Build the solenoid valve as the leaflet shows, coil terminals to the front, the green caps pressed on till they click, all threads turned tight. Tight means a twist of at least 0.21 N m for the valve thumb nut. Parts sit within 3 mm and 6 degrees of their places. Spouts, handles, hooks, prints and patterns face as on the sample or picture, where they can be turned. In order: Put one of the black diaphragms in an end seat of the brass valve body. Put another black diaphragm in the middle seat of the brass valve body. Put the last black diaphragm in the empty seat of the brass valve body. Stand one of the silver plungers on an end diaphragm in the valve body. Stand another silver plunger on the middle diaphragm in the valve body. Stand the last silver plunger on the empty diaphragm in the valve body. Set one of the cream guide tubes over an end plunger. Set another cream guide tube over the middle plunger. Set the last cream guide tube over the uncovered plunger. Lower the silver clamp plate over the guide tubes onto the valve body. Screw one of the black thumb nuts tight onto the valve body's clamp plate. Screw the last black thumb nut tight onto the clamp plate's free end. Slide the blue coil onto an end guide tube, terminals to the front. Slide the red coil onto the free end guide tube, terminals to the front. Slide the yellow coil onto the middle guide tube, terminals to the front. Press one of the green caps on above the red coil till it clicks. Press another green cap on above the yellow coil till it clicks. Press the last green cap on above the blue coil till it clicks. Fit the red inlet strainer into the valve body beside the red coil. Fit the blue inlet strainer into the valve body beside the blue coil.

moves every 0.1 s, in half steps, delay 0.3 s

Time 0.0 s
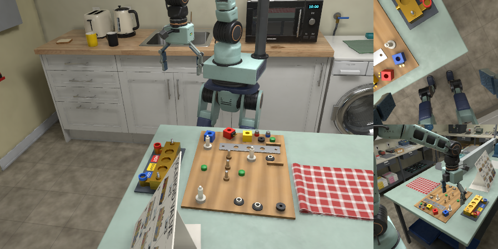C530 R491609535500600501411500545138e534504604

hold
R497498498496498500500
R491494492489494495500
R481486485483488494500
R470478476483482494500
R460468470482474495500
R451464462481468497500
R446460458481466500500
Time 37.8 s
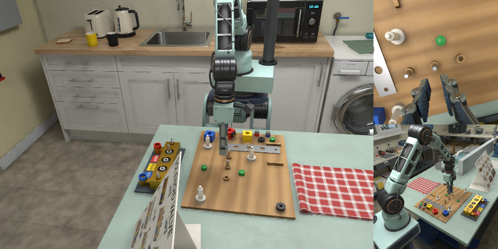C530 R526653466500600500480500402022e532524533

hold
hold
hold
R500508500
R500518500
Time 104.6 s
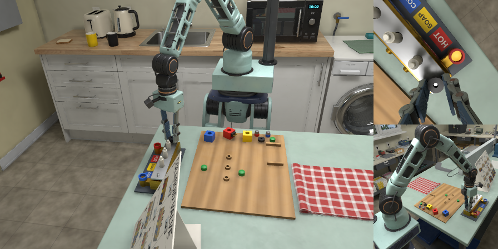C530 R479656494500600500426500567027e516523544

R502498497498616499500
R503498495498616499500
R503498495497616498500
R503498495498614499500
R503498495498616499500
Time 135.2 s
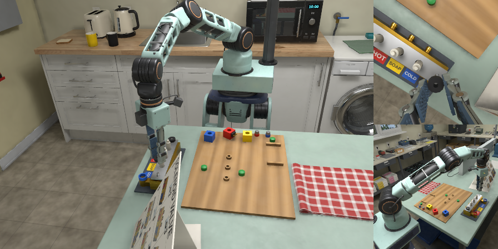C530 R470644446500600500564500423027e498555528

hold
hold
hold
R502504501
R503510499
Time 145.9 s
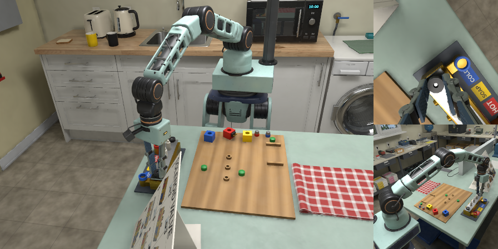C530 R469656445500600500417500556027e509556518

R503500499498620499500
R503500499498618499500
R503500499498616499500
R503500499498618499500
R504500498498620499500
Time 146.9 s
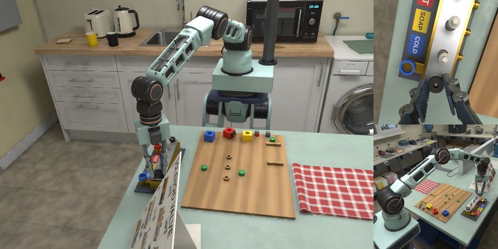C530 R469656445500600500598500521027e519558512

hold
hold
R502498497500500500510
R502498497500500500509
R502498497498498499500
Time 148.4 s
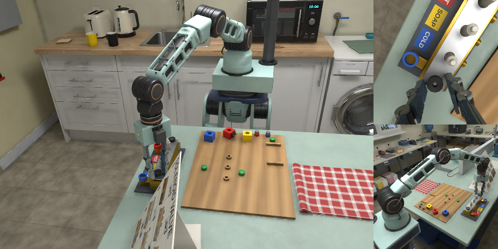C530 R470656445500600500583500556036e517556514

R500498500502384501500
R500502500502382501500
R500502500500382500500
R500498500500382500500
R500500500500380500500
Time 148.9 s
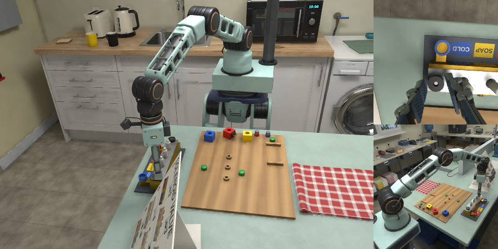C530 R470656445500600500487500599036e512556516

R500502500500382500500
R499500502499382502500
R499500502501384503500e477504514
R500500500502382501500
R500502500500380500500
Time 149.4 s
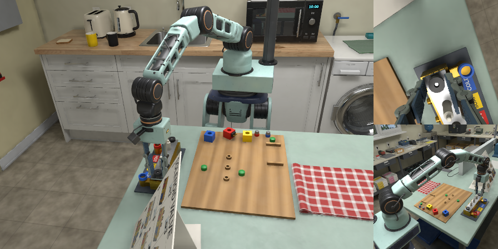C530 R470656445500600500402500522036e507557519

R500500500500382500500
R500500500500382500500
R500500500502382501500
R500500500501380503500
R500500500499380502500
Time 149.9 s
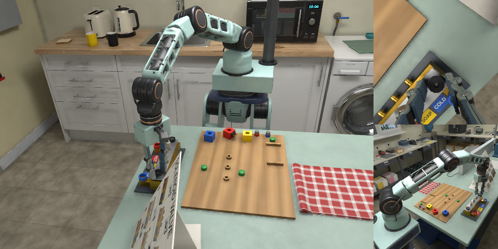C530 R469656445500600500428500430036e502558522

R500502500500390500500
R499502502500406500500
R500500500500434500500
R500498500500468500500
hold
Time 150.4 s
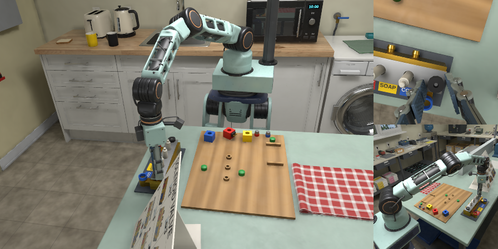C530 R469657445500600500537500407036e498561525

hold
R500500500500502500464
hold
hold
hold
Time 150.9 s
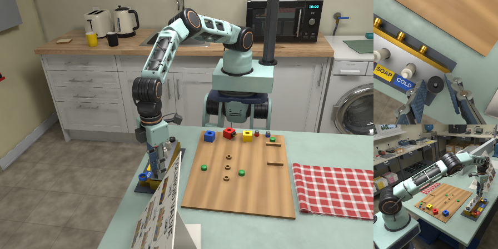C530 R469656445500600500557500418036e497561525

hold
hold
R500500500500506500500
R500500500500534500500
R500500500500568500500
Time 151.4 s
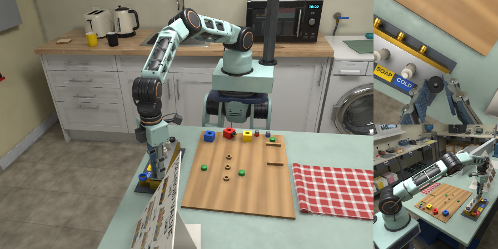C530 R469656445500600500556500417027e497561525

R500500500500594500500
R500500500500610500500
R500500500500618500500
R500500500498618499500e510492495
R500500500498618499500
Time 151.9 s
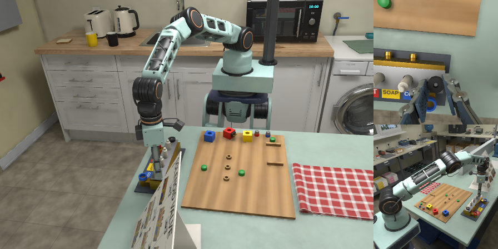C530 R469656445500600500515500401027e499560524

R500500500498618499500
R500500500500620500500
R502500501500620500500
R502500501498618499500
R502500501499620497500
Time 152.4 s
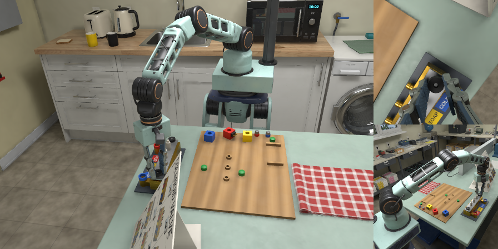C530 R469656445500600500419500442027e503558522

R502500501501618498500
R502500501501620498500
R503500499499618497500
R503500499499618497500
R503500499499618497500
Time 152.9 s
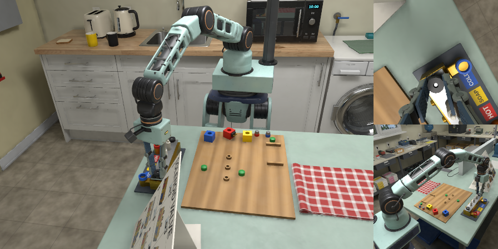C530 R469657445499600500412499547027e508557519

R503500499498616499500
R503500499498618499500
R503500499498620499500
R503500499498620499500
R504500498498618499500e513498494
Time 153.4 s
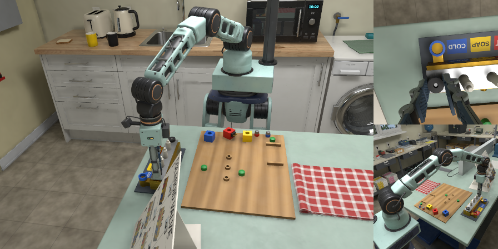C530 R469657445500600501513499599027e513557515

R504500498498618499500
R504500498498616499500
R502500497498604499500
R502500497498586499500
R502500497498550499500
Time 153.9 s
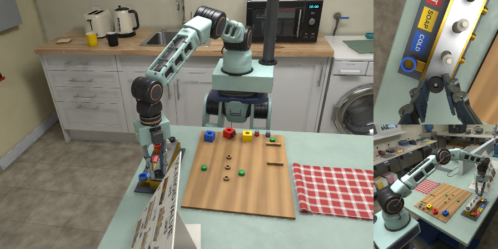C530 R469657445500600500595500532027e517557513

hold
hold
hold
R502500497500498500510
R502500497500498500509
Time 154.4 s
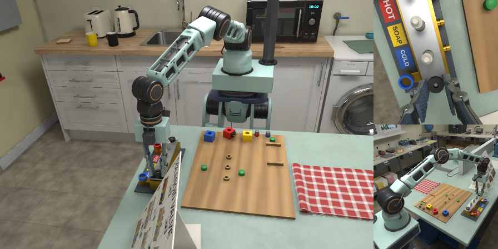C530 R469657445500600500598500481027e520558511

hold
hold
R499500502500482500500
R500500500500448500500
R500500500500418500500
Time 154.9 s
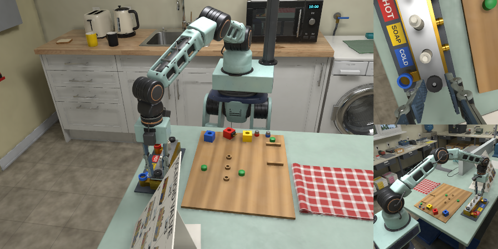C530 R470657445500600500598501482036e521558511

R499500502500396500500
R499500502500386500500
R500500500499382502500
R498498499499380502500
R500498500502382501500
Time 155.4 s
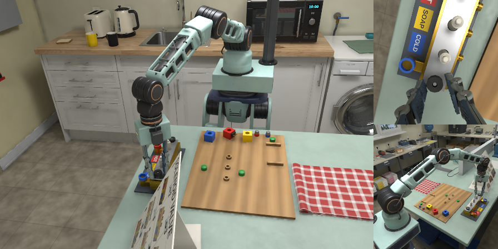C530 R470657445500600500589500546036e518557513

R500500500502382501500
R500502500500382500500
R500500500500380500500
R499500502499382502500
R500500500499384502500
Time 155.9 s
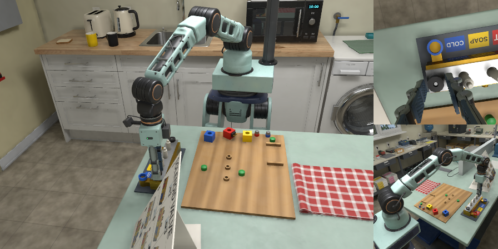C530 R470657445500600500498500600036e513557516

R500498500502380501500
R500500500502380501500
R500502500500384500500
R499500502500382500500e474506514
R500500500500382500500
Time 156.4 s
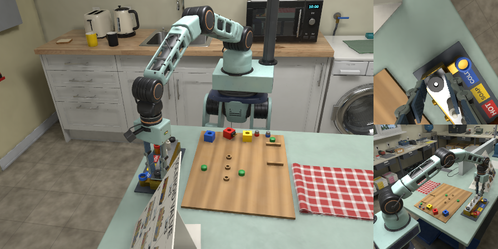C530 R469656445500600500415500552036e508557519

R500500500500382500500
R500502500501382503500
R500500500501382503500
R500500500500382500500
R500500500500382500500
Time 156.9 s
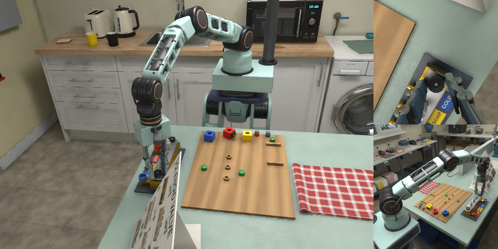C530 R469657445500600500421500438036e503558522

R500502500500382500500
R502500501502390501500
R499500502501404503500
R500500500500432500500
R500500500500470500500
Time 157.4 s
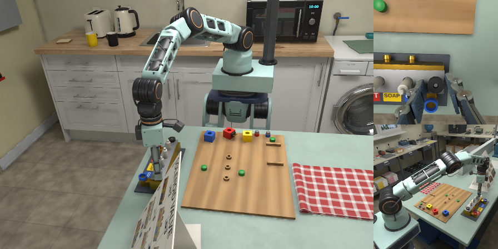C530 R470657445500600500519500402036e498560524

hold
R500500500
hold
R500500500500500500464
R500500500
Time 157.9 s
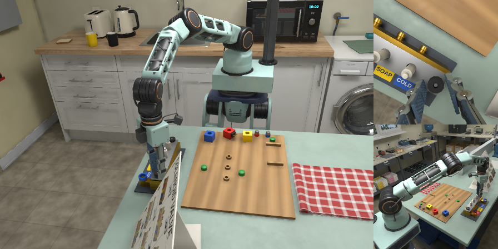C530 R469657445500600500557500418036e497561525

hold
hold
hold
hold
R500500500500520500500
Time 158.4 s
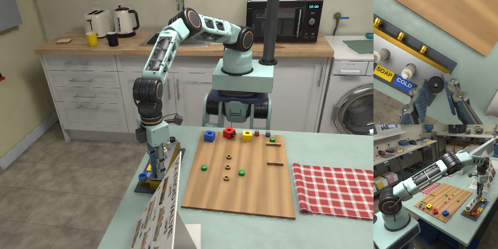C530 R469657445500600500557500418027e497561525

R500500500498552499500
R500500500498582499500
R500500500498604499500e506496494
R500500500498614499500
R500500500498618499500
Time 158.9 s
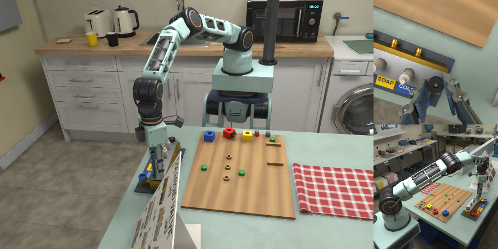C530 R469657445500600500541500409027e498560525

R500500500498618499500
R500500500498618499500
R500500500498618499500
R500500500500620500500
R502500501501618498500
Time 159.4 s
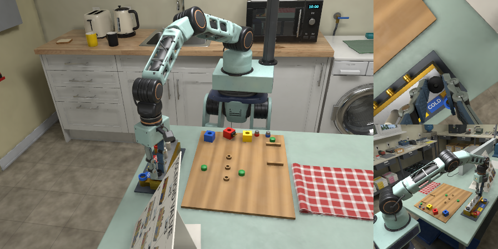C530 R469657445500600500433500425027e501559523

R502500501501618498500
R502500501501618498500
R502500501499620497500
R502500501499620497500
R502500501499620497500
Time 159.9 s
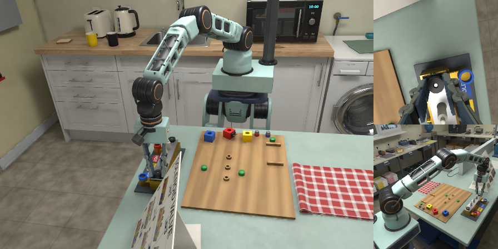C530 R469657445500600500403500526027e506557520

R503500499499618497500
R503500499499620497500
R503500499498618499500
R503500499498616499500
R504500498498618499500
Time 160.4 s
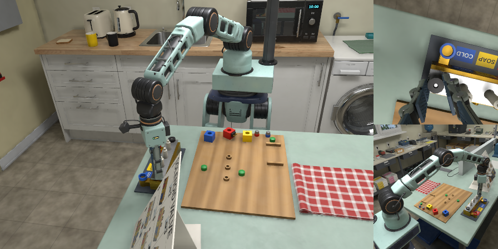C530 R469657445500600501482499598027e511557516

R504500498498620499500
R504500498498618499500
R504500498498618499500e513500494
R502500497498610499500
R502500497498596499500
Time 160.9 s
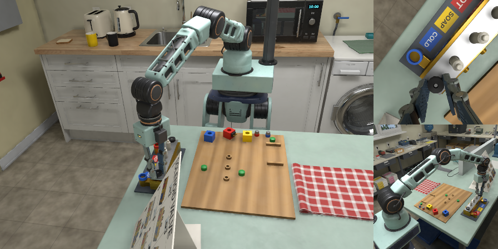C530 R469657445500600500572500569027e517557513

R502500497498568499500
R502500497500532500500
hold
hold
R502500497498498499510
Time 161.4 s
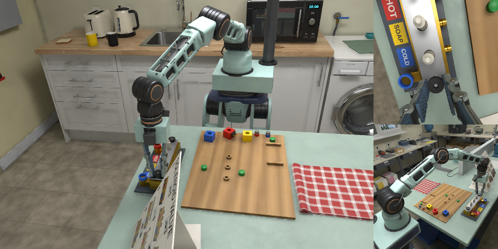C530 R469657445499600500598501482027e520558512

R502500497498498499509
hold
hold
R499500502500494500500
R499500502500468500500
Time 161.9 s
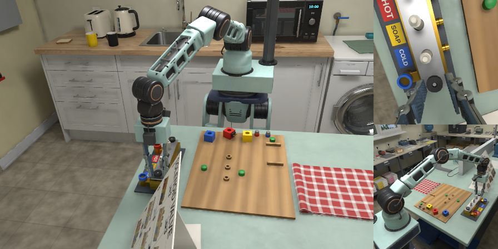C530 R470657445500600500598500481036e520558511

R500500500502436501500
R498500499502412501500
R500500500500396500500
R500500500500390500500
R500500500499388502500
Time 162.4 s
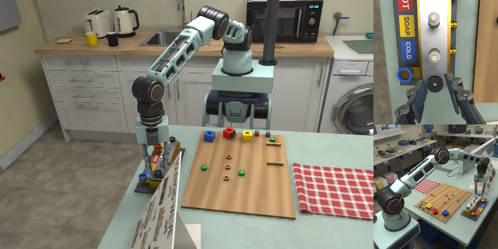C530 R469657445500600500600500506036e519558512

R500500500499388502500
R500498500500388500500
R500498500502388501500
R500500500501388503500
R500500500499390502500
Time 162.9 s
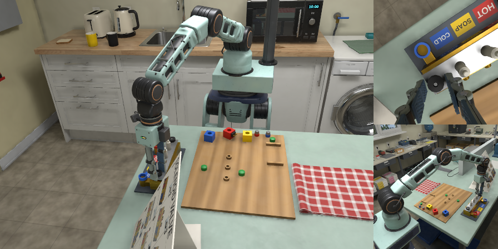C530 R469657445500600500539500592036e515557515

R499500502500388500500
R499502502502388501500
R500502500502390501500
R500500500500390500500
R500500500500390500500
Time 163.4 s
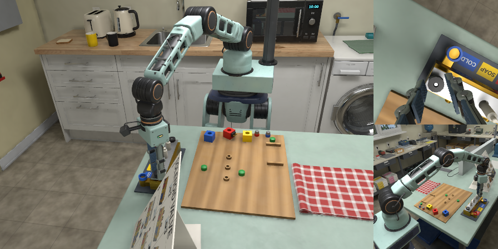C530 R469657445500600500439500579036e510556518

R500500500500390500500
R501500498502390501500
R500500500501402503500
R502500501500420500500
R499500502500454500500
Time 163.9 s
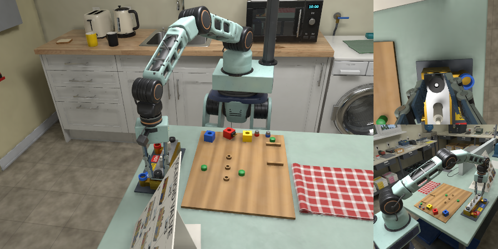C530 R469657445500600500401500488036e506557520

R500500500500484500500
R501500498
R500500500
hold
hold
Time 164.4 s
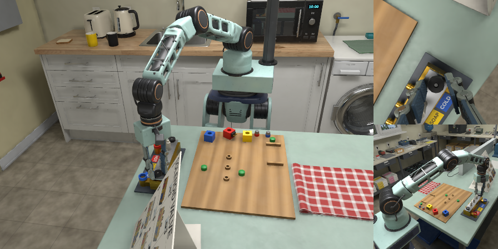C530 R469657445500600500418500443036e503558521

hold
R499500502
hold
hold
hold
R500500500500500500464
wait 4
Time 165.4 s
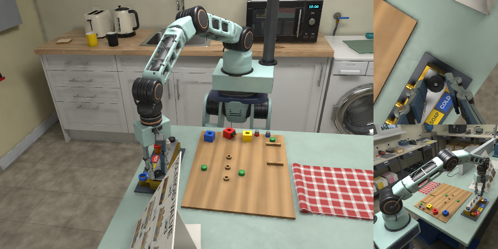C530 R469657445500600500418500443036e503558522

hold
R502500501500516500500e496500502
R502500501500546500500
R500500500500574500500
R500500500499594497500
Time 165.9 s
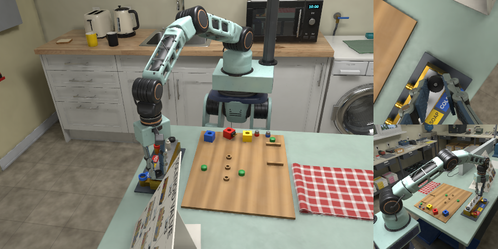C530 R469657445500600500418500443027e503558522

R500500500499604497500
R500500500499606497500
R500500500501606498500
R500500500501606498500
R500500500498604499500
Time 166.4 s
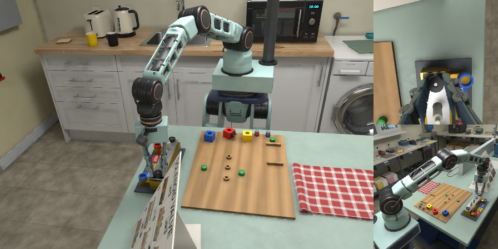C530 R469657445500600500400500510027e506557520

R500500500498606499500
R500500500498606499500
R500500500498606499500
R500500500498606499500
R500500500498606499500
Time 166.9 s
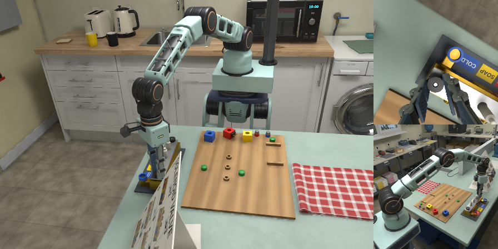C530 R469657445500600500453500588027e510557517

R500500500498606499500
R500500500498604499500
R500500500500598500500
R500500500500584500500
R500500500500568500500
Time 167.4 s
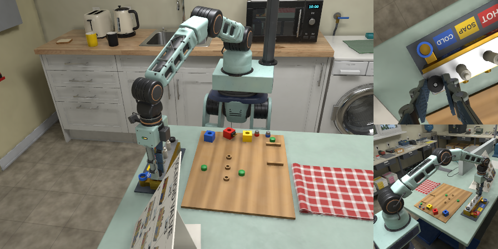C530 R469657445500600500549500587027e515557514

R500500500500558500500
R502500501500540500500
R502500501500518500500
hold
hold
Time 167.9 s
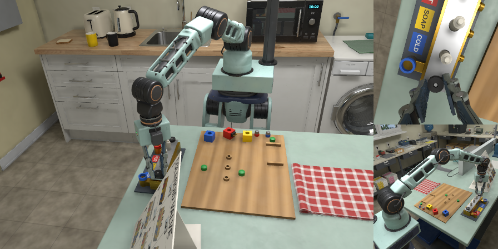C530 R469657445500600500595500532027e519558512

R500500500500512500500
R500500500500526500500
R500500500500532500500
R502498501500532500500
R502498501500522500500
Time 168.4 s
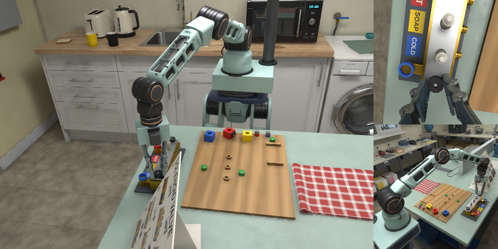C530 R469657445500600500598500521026e519558512

hold
hold
R502498501501504498511
hold
R500500500498502499500
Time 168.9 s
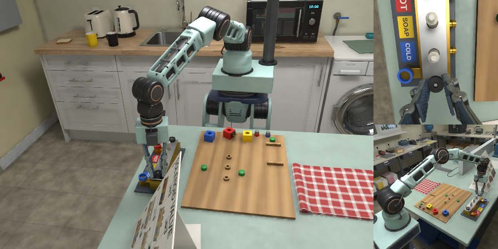C530 R469657445499600500600501502025e520558511

R498500499
R499498502500500500500
R500488500
R500476500
R503456502500498500500
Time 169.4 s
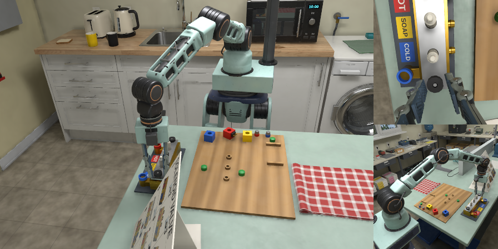C530 R469657445500600500600500501036e520558512

R506440506500492500512
R516440512500482500500e508454521
R525456521500472500500
R532478528500462500500
R542498534502452501500
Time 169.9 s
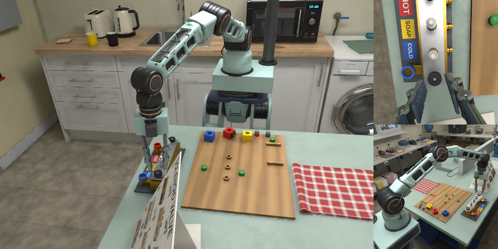C530 R470648445500600500600500503036e521553513

R552506540502440501500
R560508548500432500500
R563508554500426500500
R566510556502420501500
R565510558502418501500
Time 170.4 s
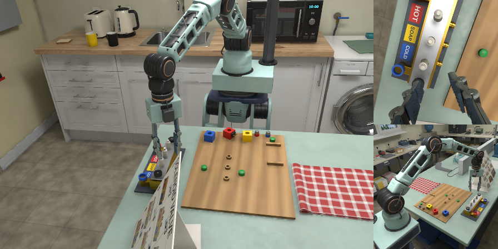C530 R480643453500600500591500542048e527538521

R562510563503418499500
R553508567503420499500
R548510571502418501500
R542510576500418500500
R535510579503420499500
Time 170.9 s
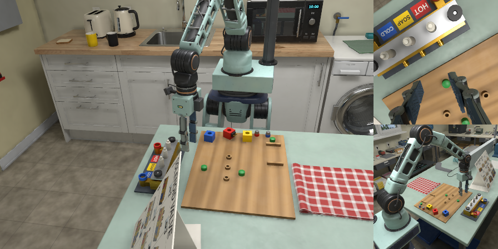C530 R497645469500600499538501592048e532524533

R531510581503420499500
R528510582503420499500e493474552
R526508578502424501500
R522508573502430501500
R521510561503442499500
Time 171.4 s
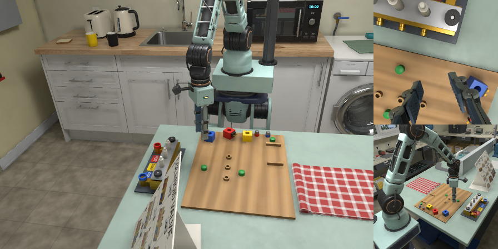C530 R507648488500600500470500596048e533515547

R516512553503450499500
R512522541501460498500
R510530530501470498500
R506532516503484499500
R503526507502494501500
